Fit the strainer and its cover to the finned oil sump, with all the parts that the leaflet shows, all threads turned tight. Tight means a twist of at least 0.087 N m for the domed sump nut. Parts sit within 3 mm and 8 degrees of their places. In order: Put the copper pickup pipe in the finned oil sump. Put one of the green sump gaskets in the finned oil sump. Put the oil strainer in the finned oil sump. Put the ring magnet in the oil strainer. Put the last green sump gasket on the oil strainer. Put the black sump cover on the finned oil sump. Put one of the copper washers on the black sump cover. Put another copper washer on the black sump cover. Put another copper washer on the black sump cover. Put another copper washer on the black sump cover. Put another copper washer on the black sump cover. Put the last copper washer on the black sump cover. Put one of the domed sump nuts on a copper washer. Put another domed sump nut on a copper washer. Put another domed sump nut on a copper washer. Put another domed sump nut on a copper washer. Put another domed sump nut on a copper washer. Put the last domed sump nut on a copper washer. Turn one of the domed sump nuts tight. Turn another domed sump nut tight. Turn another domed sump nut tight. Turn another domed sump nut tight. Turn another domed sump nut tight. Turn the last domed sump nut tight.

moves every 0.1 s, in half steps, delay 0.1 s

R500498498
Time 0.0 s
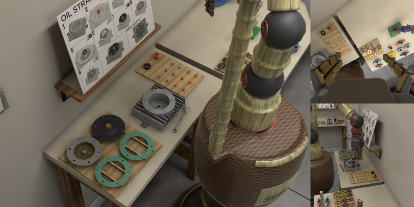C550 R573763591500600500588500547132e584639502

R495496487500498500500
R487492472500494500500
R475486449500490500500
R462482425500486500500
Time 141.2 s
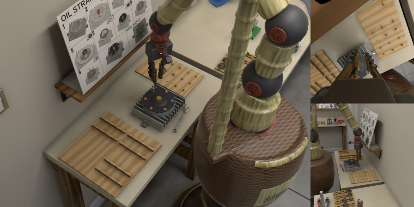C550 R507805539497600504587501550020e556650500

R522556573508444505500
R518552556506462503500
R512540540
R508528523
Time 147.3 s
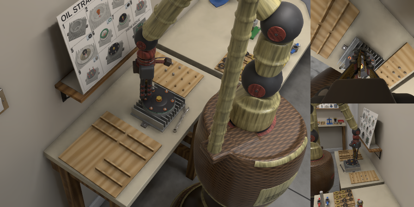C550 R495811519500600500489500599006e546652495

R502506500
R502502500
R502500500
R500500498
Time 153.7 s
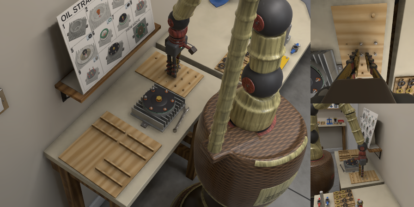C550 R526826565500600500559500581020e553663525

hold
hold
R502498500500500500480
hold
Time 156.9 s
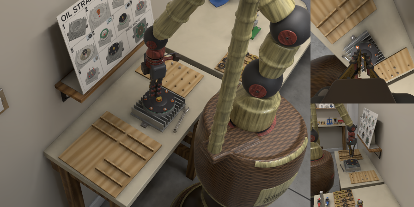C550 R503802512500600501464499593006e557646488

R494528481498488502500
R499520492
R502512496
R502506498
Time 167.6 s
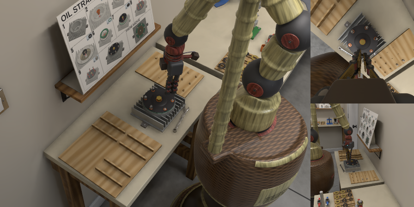C550 R518804516499600501469499595006e565644488

R489526455498486502500
R498524480
R501518494498498500500
R502512498
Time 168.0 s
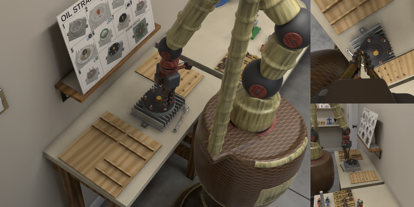C550 R515808506500600500454499589006e560647487

R500504498
R500500498
R502498498
hold
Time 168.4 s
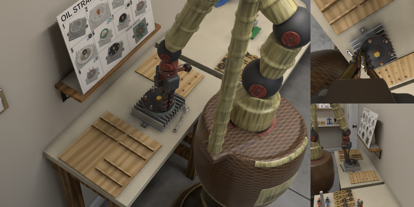C550 R515811506500600500454500589006e558648487

hold
hold
R502500500
R500504500
R500506500
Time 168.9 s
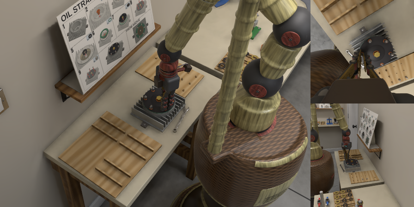C550 R514811506500600500453500589006e557648488

hold
R502500498
hold
R504500496
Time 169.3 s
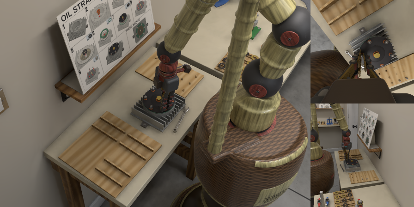C550 R514812506500600500454500589006e556649488

hold
R504498498
R504498500
R504500500
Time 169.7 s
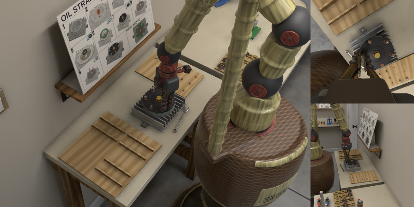C550 R514813506500600500453500589006e556649488

hold
R502502500
R502500500
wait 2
R504500500500550500500
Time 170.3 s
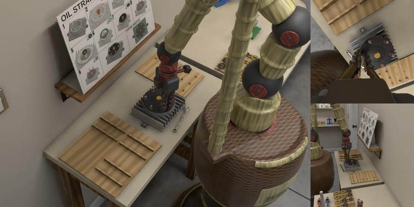C550 R514813506500600500453500589006e556649488

R504500500500600500500
R504500498500618500500
R504500498500620500500
R504500498500620502500
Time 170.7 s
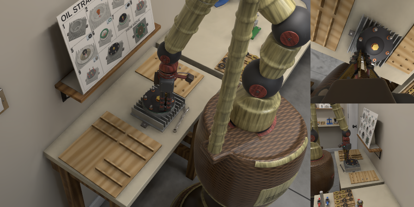C550 R514813506500600500510500599006e556649488

R504500498500612500500
R502500498500570500500
hold
hold
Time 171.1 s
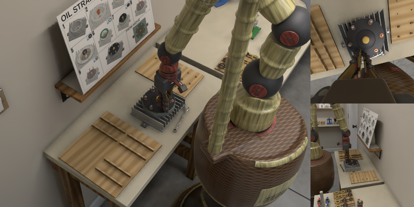C550 R515813506500600500575500567006e556649488

R502500500500502500500
hold
hold
R502498500
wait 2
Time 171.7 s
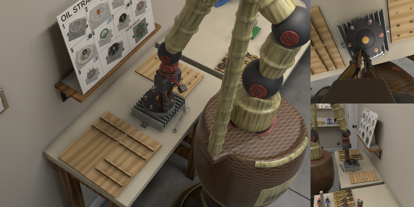C550 R515813506500600500576500565006e556649488

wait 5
R502496498500500500511
hold
hold
hold
hold
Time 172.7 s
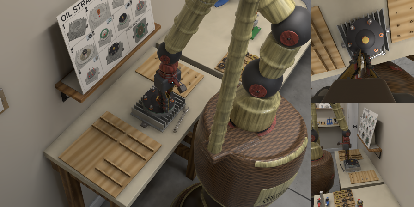C550 R515813506500600500576500565006e556649488

hold
R504498500
hold
hold
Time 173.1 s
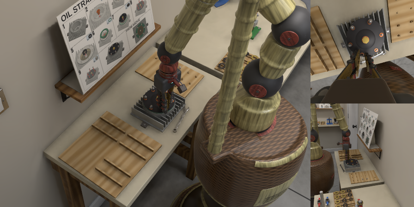C550 R515813505500600500576500565017e556649488

R502486500
R504470502502500502503
R510462523502498502500
R518462554500494500500
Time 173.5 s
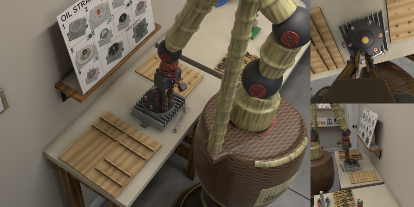C550 R515810506500600500576500565017e559647487

R523474581498492498500
R526490595500490498500
R527504602502490498500
R529512602502490500500
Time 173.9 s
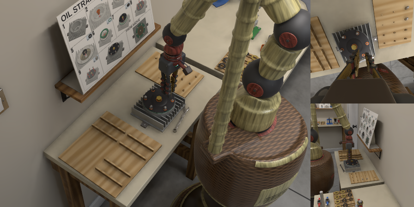C550 R518805519500600499573501568020e563645492

R529516600502488500500
R531516600504488498500
R529518602504488498500
R529522600502490498500
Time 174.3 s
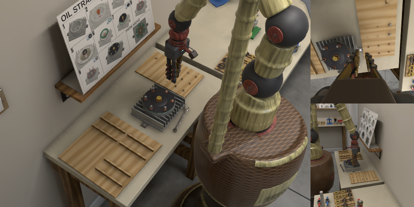C550 R525809544499600499566501575020e561649504

R529524598502490498500
R527528598504490500500
R523528583504492500500
R519528561
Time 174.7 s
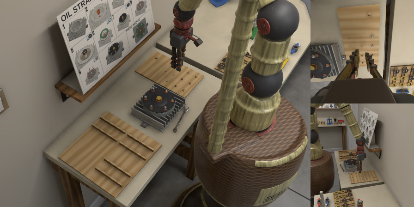C550 R530814565499600499560501580020e560655519

R512526538
R508522519
R505514509
R504508502
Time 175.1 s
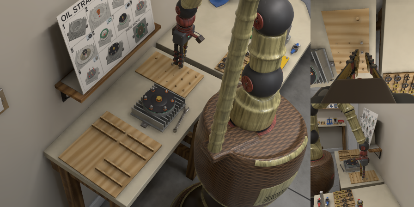C550 R533820575499600500559501581020e559660527

R502504500
hold
R502500500500500500500
hold
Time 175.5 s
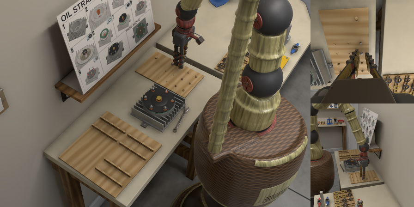C550 R533822575500600500559500581020e559662528

hold
hold
R502502496
R502508496
R502516498
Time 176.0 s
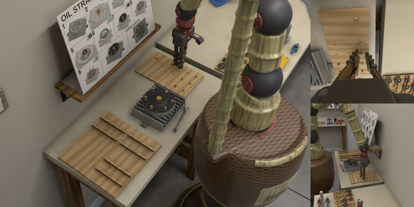C550 R533823575500600500559500581020e558662529

R502518500
R502514498
R502506498
hold
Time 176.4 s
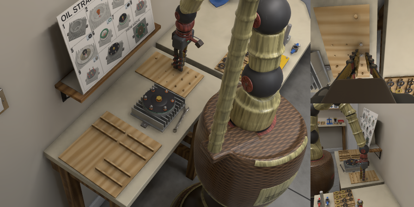C550 R533827575500600500559500581020e557664531

hold
R502498500500500500480
hold
hold
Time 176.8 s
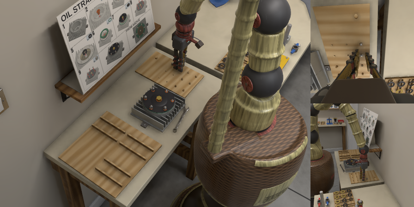C550 R533827575500600500559500581020e557665531

hold
hold
hold
hold
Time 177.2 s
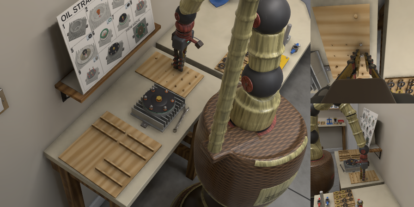C550 R533827575500600500559500581012e557665531

hold
hold
hold
hold
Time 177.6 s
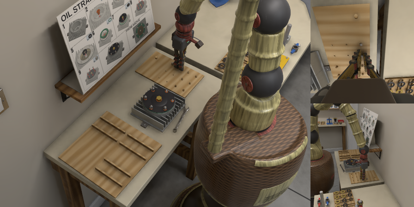C550 R533827575500600500559500581007e557665531

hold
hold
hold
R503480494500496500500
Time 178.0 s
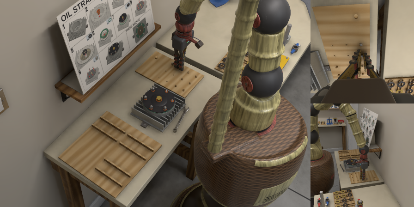C550 R533827575500600500559500581006e557665531

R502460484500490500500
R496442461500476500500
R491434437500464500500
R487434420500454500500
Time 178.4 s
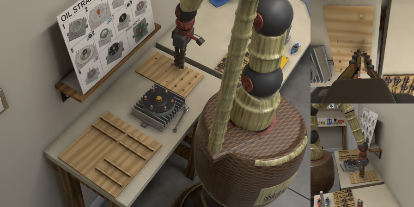C550 R533820571500600500551500586008e559659525

R486442410498450500500
R484450406498446500500
R484458404498444500500
R483466400496444500500
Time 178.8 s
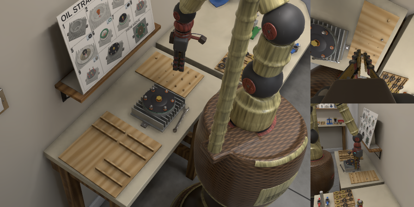C550 R529808552500600502517498599007e563649507

R483474398496444500500
R483488398498448502500
R483504400498452502500
R487518418496460500500
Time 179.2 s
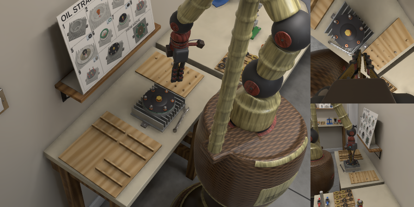C550 R525802531500600501476499597006e567644493

R492528443496472500500
R496528467498484502500
R500522484498492502500
R503512494
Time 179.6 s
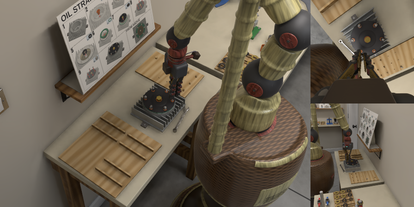C550 R522807518501600500456500590006e563646491

R502506498
R502504498
R502502498
hold
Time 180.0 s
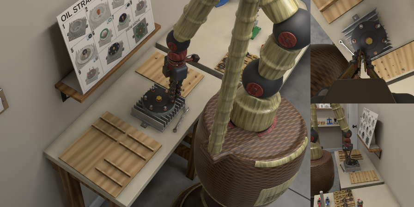C550 R522810517500600500454500589006e561647492

hold
hold
R502502498
R502506498
R502504498
